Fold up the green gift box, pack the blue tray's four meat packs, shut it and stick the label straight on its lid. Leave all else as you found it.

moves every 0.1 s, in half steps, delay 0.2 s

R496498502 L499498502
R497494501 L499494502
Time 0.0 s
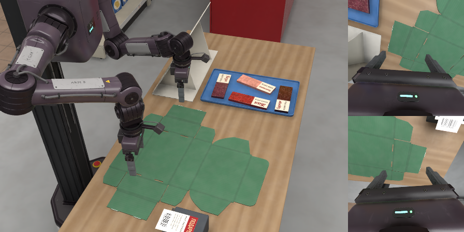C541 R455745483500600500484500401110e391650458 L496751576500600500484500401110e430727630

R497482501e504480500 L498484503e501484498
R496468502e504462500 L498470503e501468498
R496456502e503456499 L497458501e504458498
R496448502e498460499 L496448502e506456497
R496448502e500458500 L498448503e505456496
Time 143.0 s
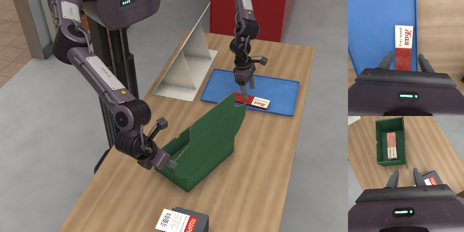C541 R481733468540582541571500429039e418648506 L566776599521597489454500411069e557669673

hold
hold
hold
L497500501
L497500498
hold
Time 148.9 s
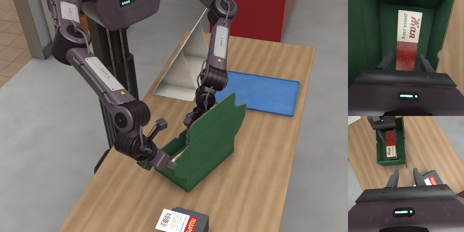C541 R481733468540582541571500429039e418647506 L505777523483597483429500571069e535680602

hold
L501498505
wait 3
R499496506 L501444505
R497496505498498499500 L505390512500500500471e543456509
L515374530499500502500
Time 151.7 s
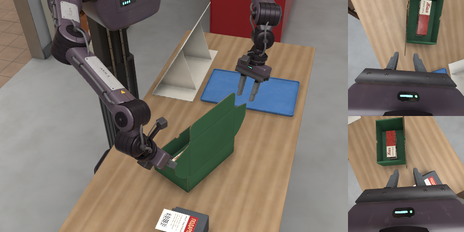C541 R481732468540582541571500430039e418647506 L549731537476594476429500571040e562654627

hold
R513530521502500501495 L491536495500500500495
R529560537502500501480 L483568486502500501480
R530560536 L483568486
R519538523500500500460 L488546489500500500465
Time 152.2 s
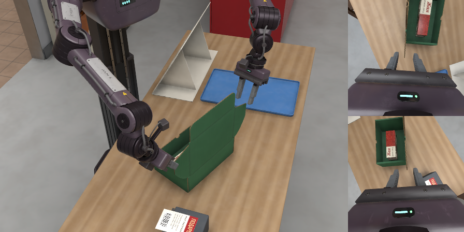C541 R483737471540582541572500430039e419649506 L548736536476594476429500571040e561655626

R505518515 L492522498498500499500
R500502512 L495504501
hold
R495498509500504500500 L495500504500496500500
R491500516500520500500 L492500507500480500500
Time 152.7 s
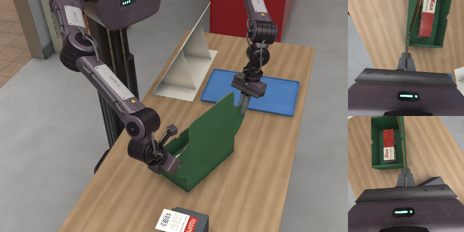C541 R487745474540582541571500430002e422655508 L546744533476594476429500571002e559660622

R485500522500538500500e391514486 L486500513500462500500
R483500530500550500500e373522496 L479500513500448500500
R484500532502558501500e383526511 L476500514500442500500
R488500532503562499500e401526520 L473500510500436500500
R494500535501566498500e418518522 L473500507499432502500
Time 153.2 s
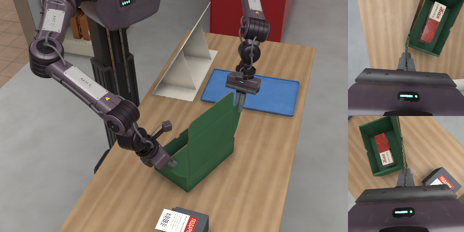C541 R484745478550583525546499411002e399657506 L543744536485594470411500545002e560663629

R498498536501568498500 L473500503499432502500
R500498537503568499500 L472500500499432502500
R505498535501566498500 L471500498500432500500e482516462
R507500536500566496500 L470500497498432499500e478516453
R510502535497562494500 L471502495495434497500
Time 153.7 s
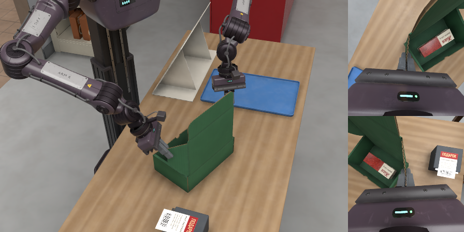C541 R483745486556582489483499401002e376661512 L536745537506594466401501483002e558669631

R511502534496558491500 L472504496493440496500
R510504531496552491500 L474504497491446495500
R510506527494546487500e527530501 L476506498488454493500
R504510525489530482500e511518504 L479510504484470488500
R494514522483512481500 L481514512479486484500
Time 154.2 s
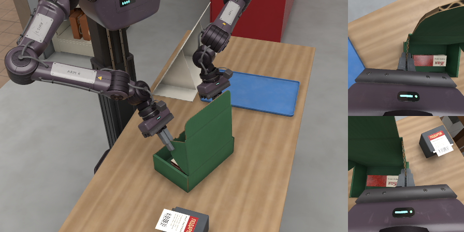C541 R485746494546577457432499426002e377668514 L529745535529591470427501432002e551675619

R488518521481500480500 L481516517479496481500e497524521
R486520520480496479500 L483518518480502479500e503520527
R486520517479494481500 L485518519481506477500e510500522
R486522517477492480500 L484522521479506476500e518474501
R486528517473490478500 L484526521476506473500e513452466
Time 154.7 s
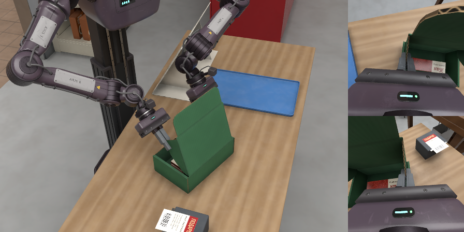C541 R482750499555559441426502433002e377672516 L524750537546578457433498426002e548681620

R487528515471492479500 L487526523476506473500
R490516513482494487500 L494516515487506483500
R498504508492496498500 L500506507
L502500504498500499500
hold
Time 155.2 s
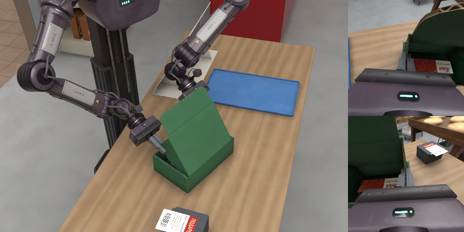C541 R478756501566536434429500429002e382683520 L521755541557559443429500429002e550671613

L501500503
L501500503500498500523
hold
hold
hold
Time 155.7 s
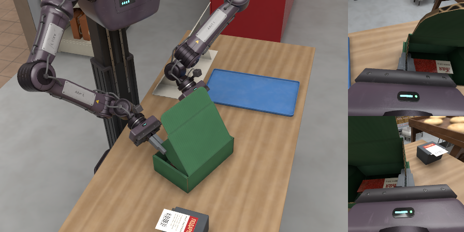C541 R479756501566536434429500429002e382683520 L521755541558559443430500429002e549671613

hold
hold
L500492509500500500515
L491464541
L484436569500504500539
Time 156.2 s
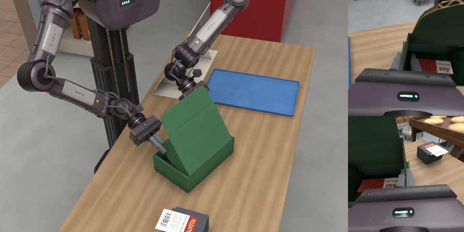C541 R479756501566536434430500429002e382683520 L521755542558559443430501429032e549672613

L497436554504520498500
L514446524508534498500
L519456504513542498500e526352483
L516466496515544497500e508340474
L515470490516546496500e491352479
